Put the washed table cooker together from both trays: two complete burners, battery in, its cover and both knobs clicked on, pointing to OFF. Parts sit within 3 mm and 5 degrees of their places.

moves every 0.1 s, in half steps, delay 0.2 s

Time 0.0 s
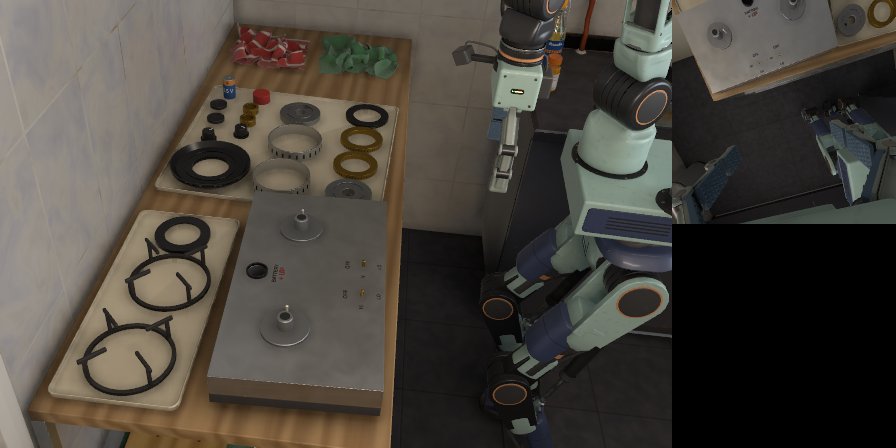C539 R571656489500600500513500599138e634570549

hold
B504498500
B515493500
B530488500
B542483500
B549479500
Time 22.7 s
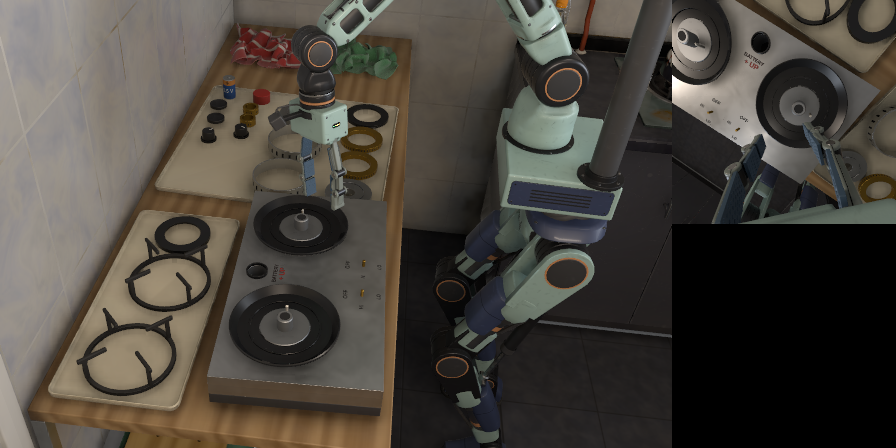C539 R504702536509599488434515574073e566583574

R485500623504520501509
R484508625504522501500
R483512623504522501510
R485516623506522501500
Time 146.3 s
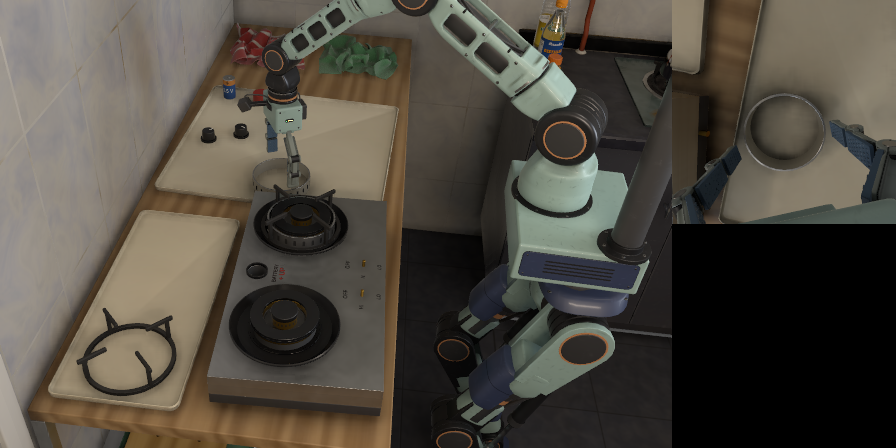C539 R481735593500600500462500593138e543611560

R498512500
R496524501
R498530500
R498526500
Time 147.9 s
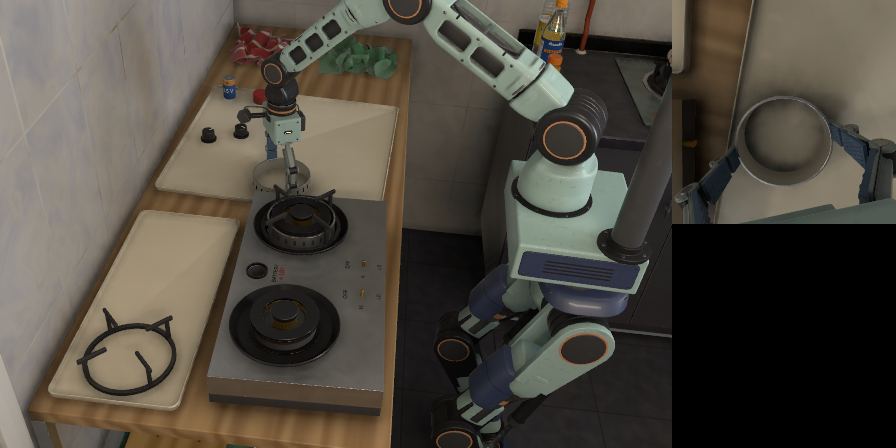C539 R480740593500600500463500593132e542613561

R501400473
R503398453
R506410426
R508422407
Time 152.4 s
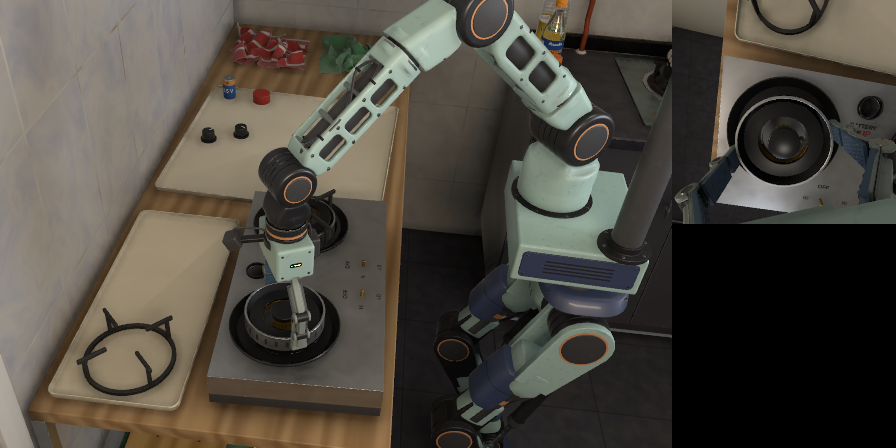C539 R490720462499600500463499593132e552596497

R500510500
R500510500
R500510500
R500508500
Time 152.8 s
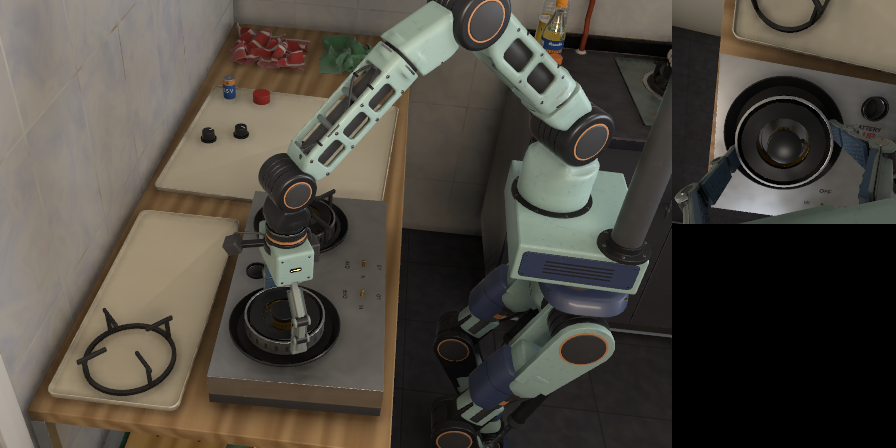C539 R490722462499600500463499593132e552597496

hold
hold
R500502500502500500510
hold
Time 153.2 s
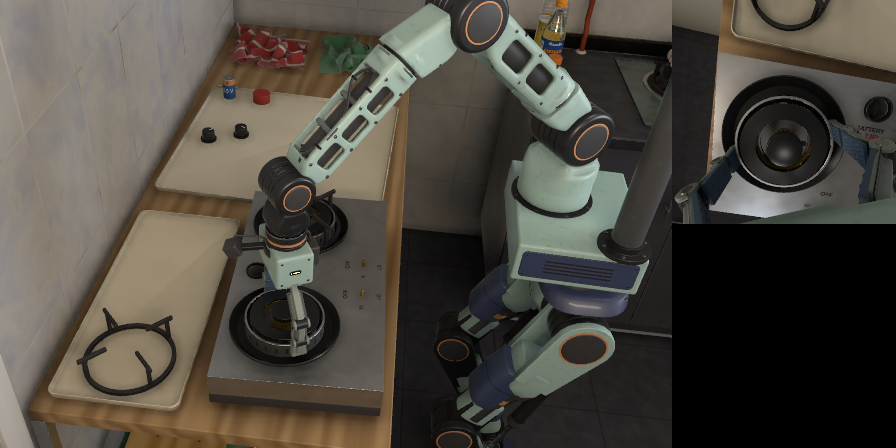C539 R490723462499600500463500593132e551598496

R500500500500500500500
hold
R500496500
R500480500
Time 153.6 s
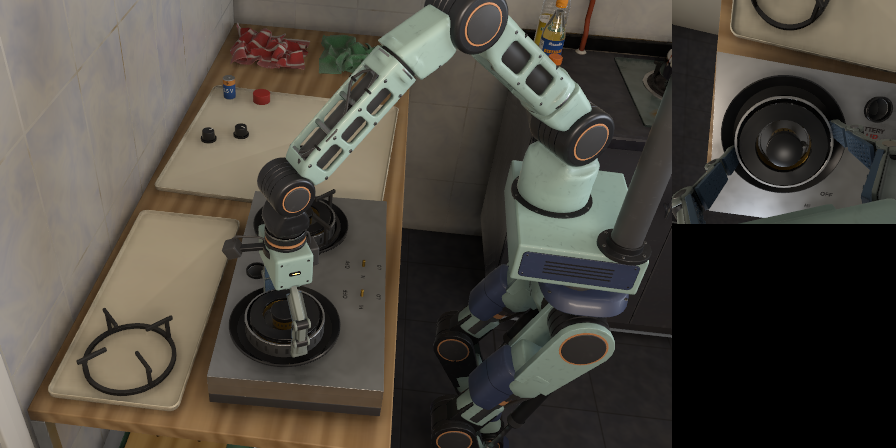C539 R490723462500600501463499593138e551598496

R500462500
R492458502498500502500
R480464502498498502481
R460470504498496502500
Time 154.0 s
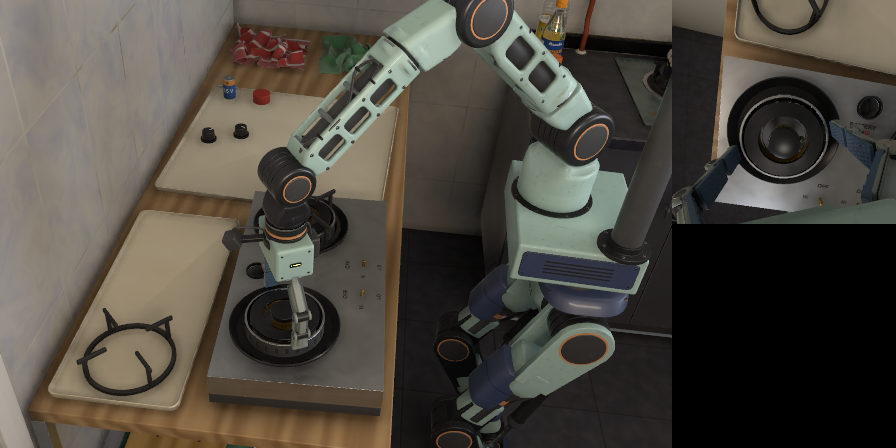C539 R490717462499600500463500593138e553595497

R442476503499492504460
R430484506497490507465
R428492506496490509460
R427496504494488509469
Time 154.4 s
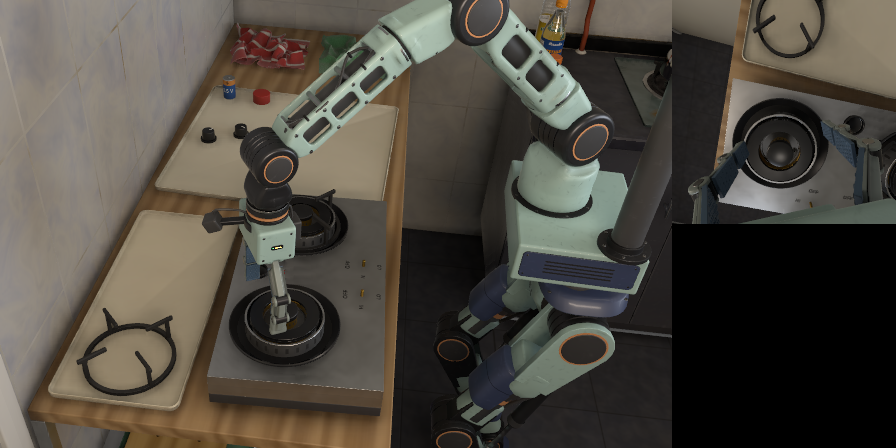C539 R478711463496600499458500591105e550598499

R427498504494486511462
R425502504494486511500
R425506504494488511469
R427510504494488511500
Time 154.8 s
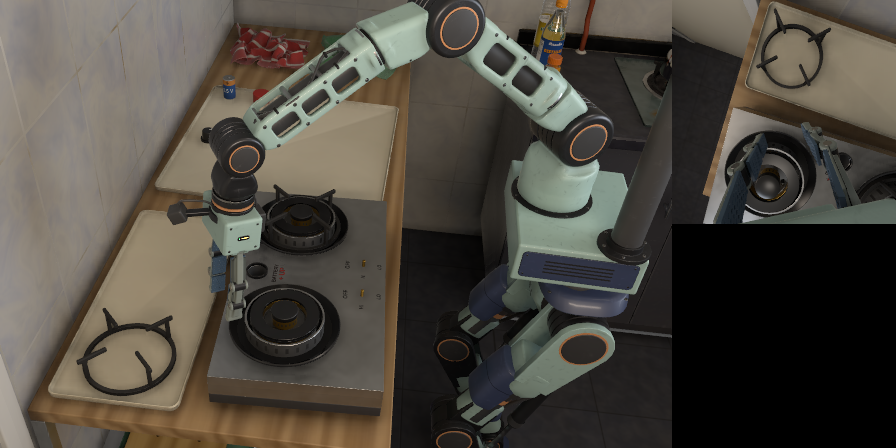C539 R462711464489599494449500586053e543604502

R427512504494486511479
R424520507494486509500
R423528505494488509500
R436538504493492507500
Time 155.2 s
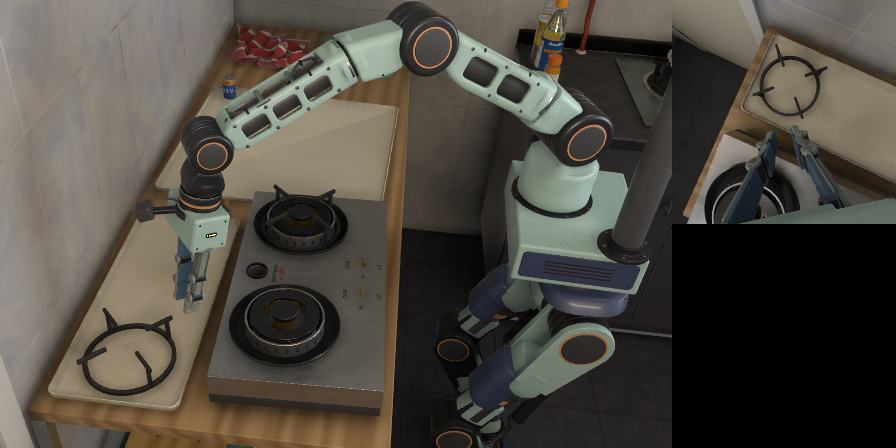C539 R446714465483598488441500581026e535615505

R454540503495494507500
R472534501497496505500
R487526498
R496514499
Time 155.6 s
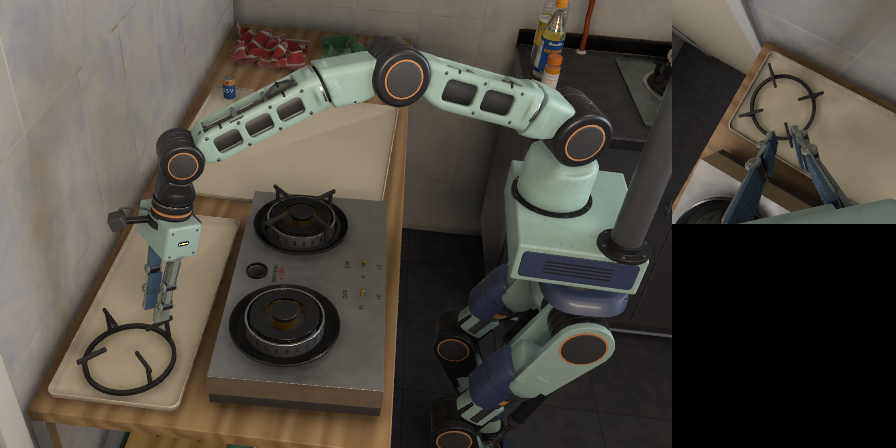C539 R435722466480597484437500577026e528628506

hold
hold
hold
R500516500
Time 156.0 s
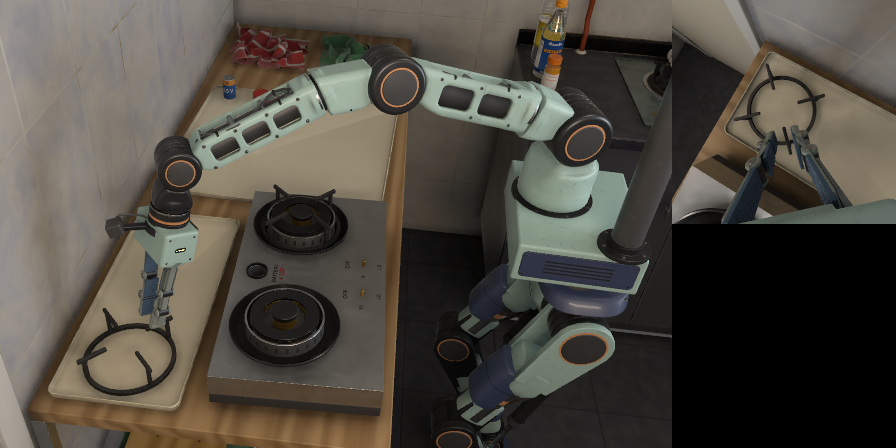C539 R434724466480597483437500577026e528630506

R500534500
R498536500
R500524500500500500474
R500512500
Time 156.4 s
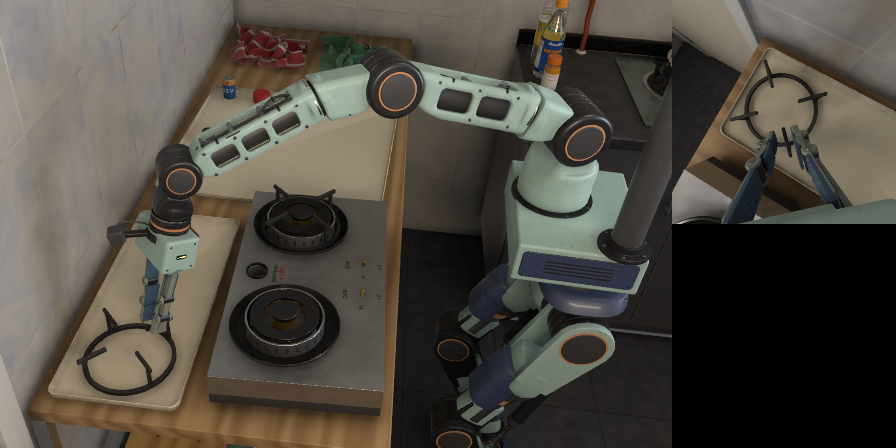C539 R434729466480597483437500577026e527633506

hold
hold
hold
hold
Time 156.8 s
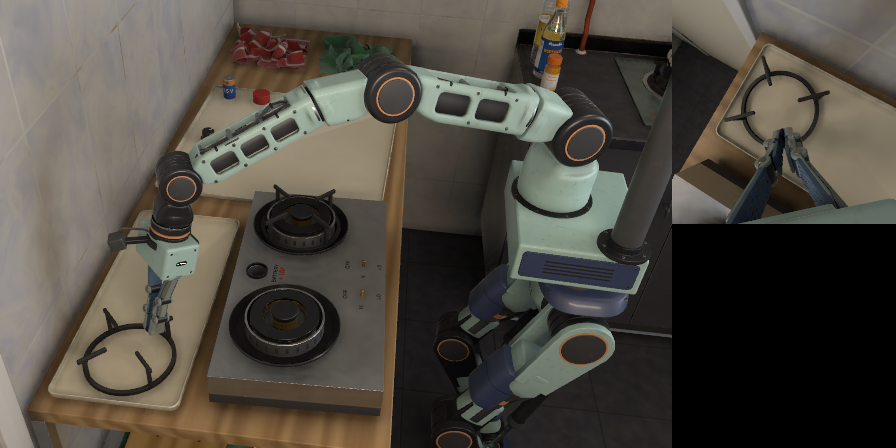C539 R434731466480597484437500578006e527634506

R500496500
R500478500
R500454500
R504428499
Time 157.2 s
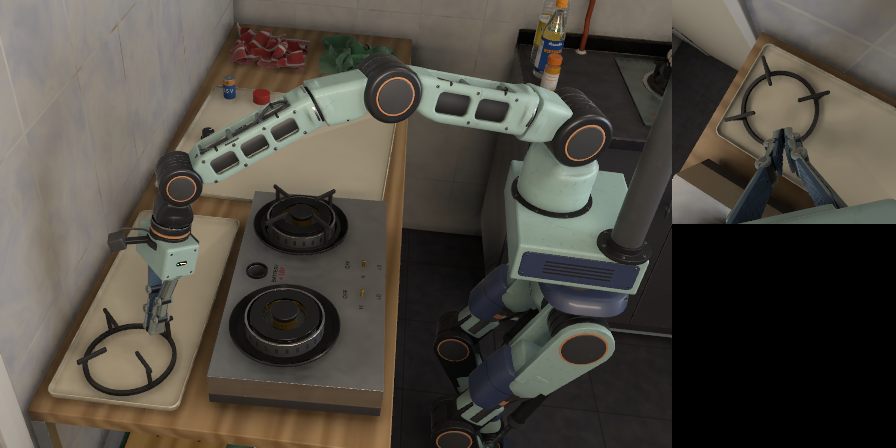C539 R434730466480597484437500578005e527633506

R510416500
R531414502
R556420505500498500500
R585426508
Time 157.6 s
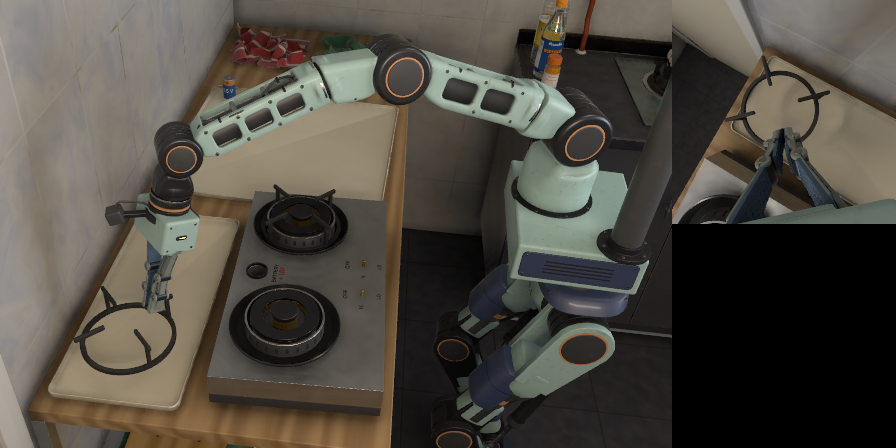C539 R437713466480597484437500578005e531621507

R605438508500498500500
R616454508
R622464509500496498500
R626476510
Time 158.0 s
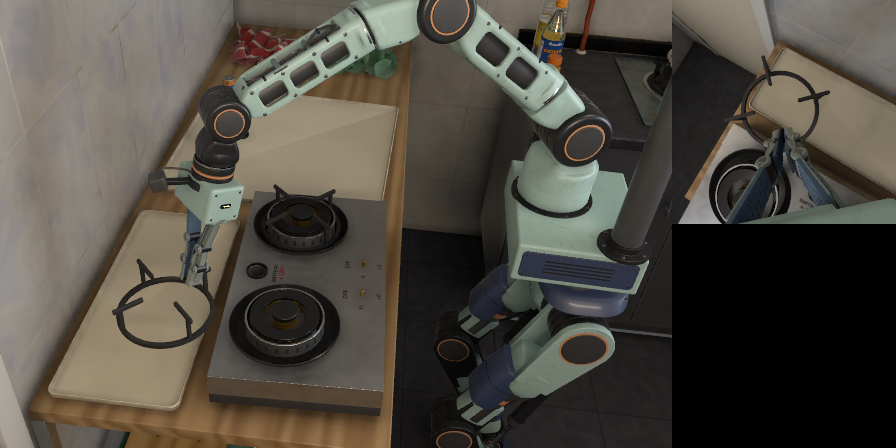C539 R459700468479596484436499577005e548596511

R624484510
R612494509500498498500
R603504506
R583512506
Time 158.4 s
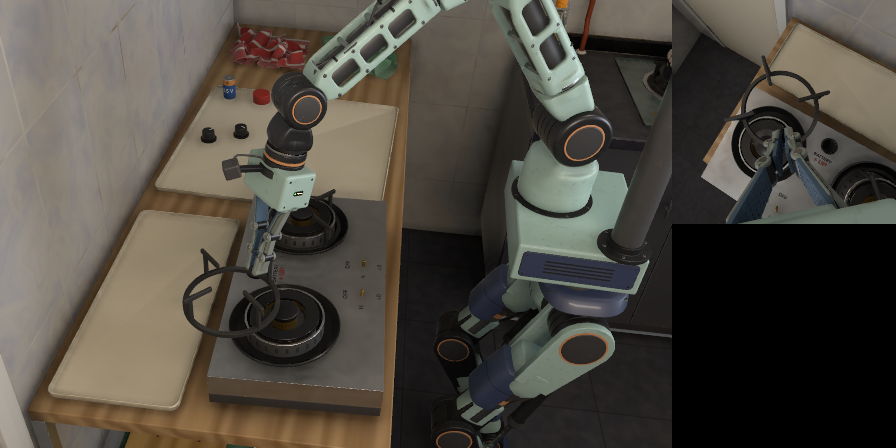C539 R485696470479596483434499575005e567581515

R564518504502498498500
R539520503
R519520502
R506512501
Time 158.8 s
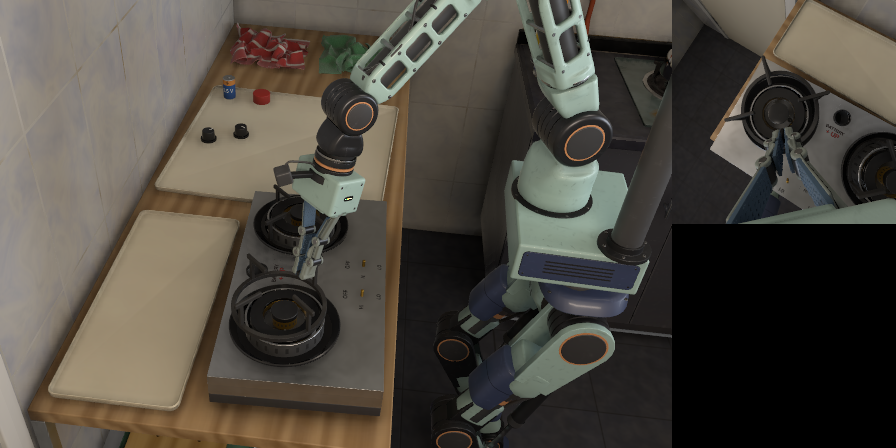C539 R500700471481597483434499575005e574577516

R502502500498500500500
hold
hold
R500500500
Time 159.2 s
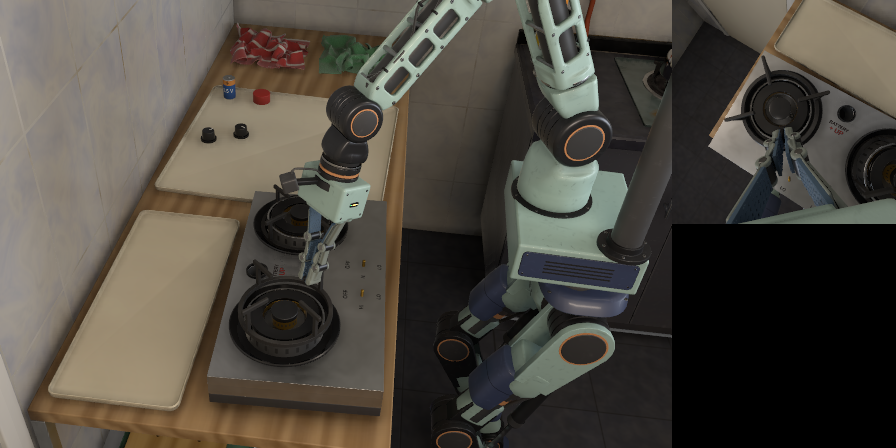C539 R501701471481597483434500575005e574577516

R500502500498500502500
R500504502
R498506502498500502500
R498508500
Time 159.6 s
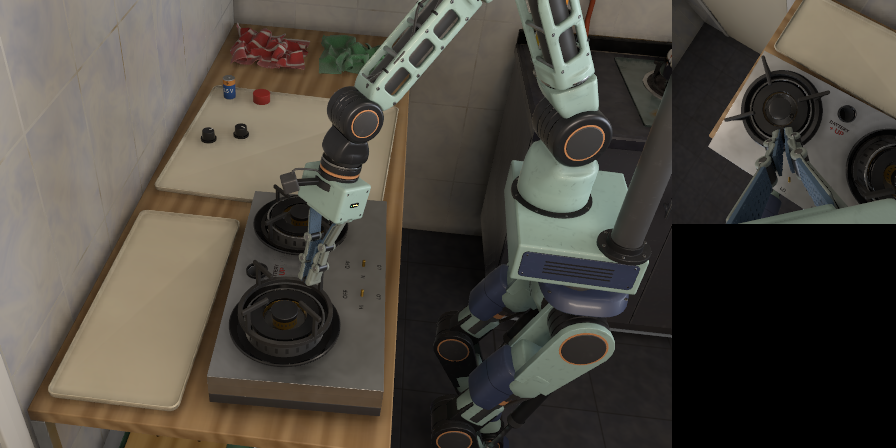C539 R501702471480597483434500575005e574577516

R500508500
R502508500
R500508500
R500508500
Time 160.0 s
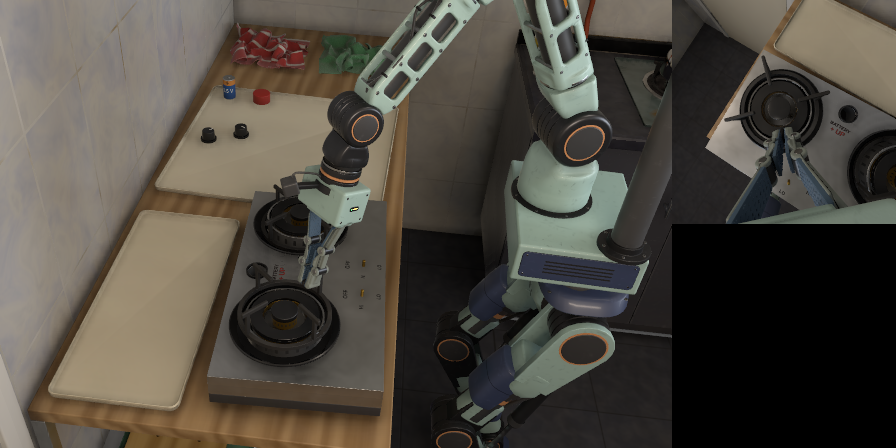C539 R501704471480596482433500575005e572578516

R500508500
R500508500
R500508500
R500508500
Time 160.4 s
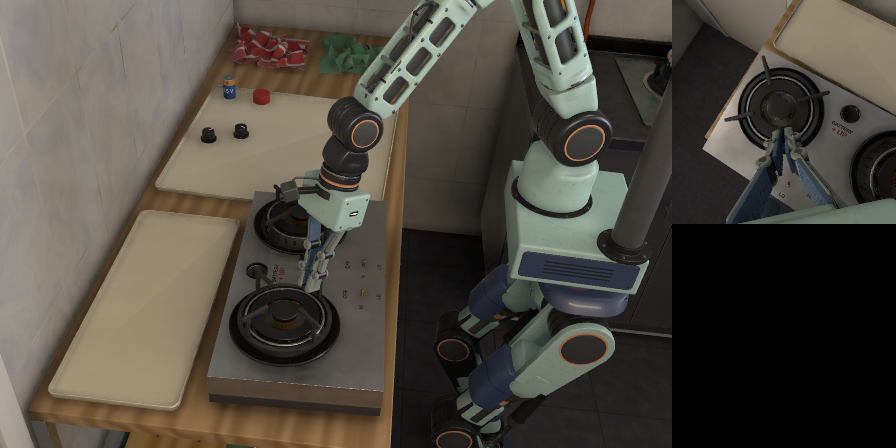C539 R500706471480596482433500575005e571578515

R500508500
R500508500
R502508500
R502508500
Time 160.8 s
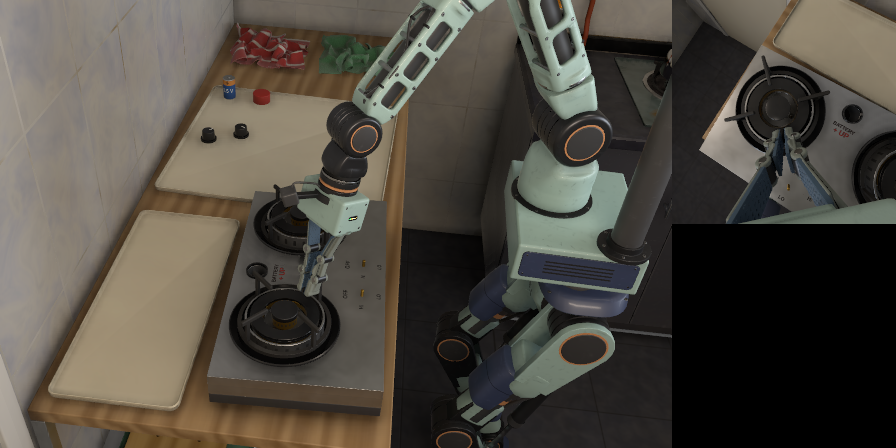C539 R500709471480596482433500575005e569579515

R500508500
R500506500
hold
R500500500
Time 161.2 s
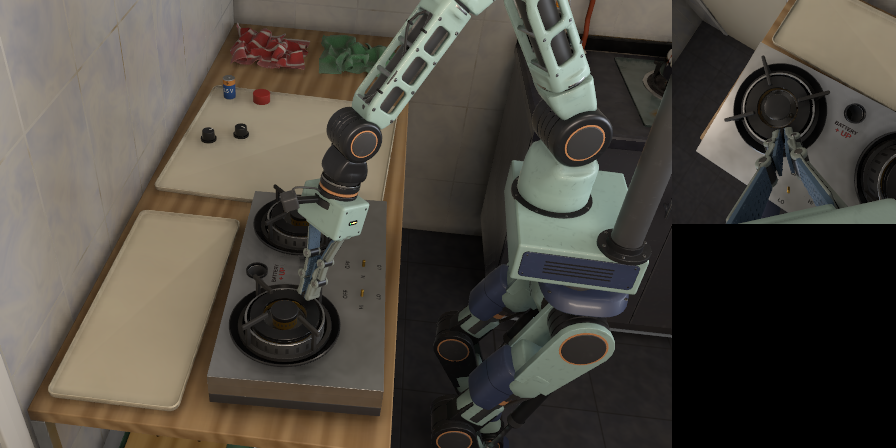C539 R500711471480596482434500575005e568580514

R500500500
hold
R500502500500500500514
hold
hold
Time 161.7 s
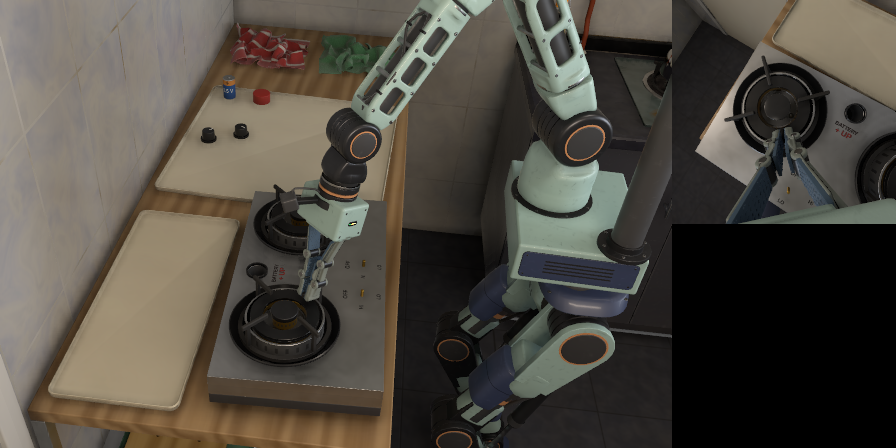C539 R500711471480597483433500575007e568580514

hold
R500496500
R500478500
R500460500
